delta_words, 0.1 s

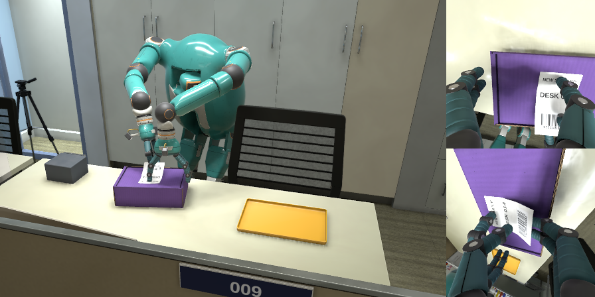R -248 645 1304, 20 92 -34, 2 35 94, 26, tips 0 -22 145, 12 21 146, -12 22 147. L -180 664 1227, 3 99 -15, -100 4 2, 121, tips 0 70 145, 12 -68 147, -12 -68 146. Base. Camera 762, 1 41 91, 100 -2 0

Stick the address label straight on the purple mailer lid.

R left 3 away 19 cw 1 close 1t500500500i500500500m500499500 L right 1 down 6 away 1 tipright 2 close 2t500497501i500500500m500500500 B500500500
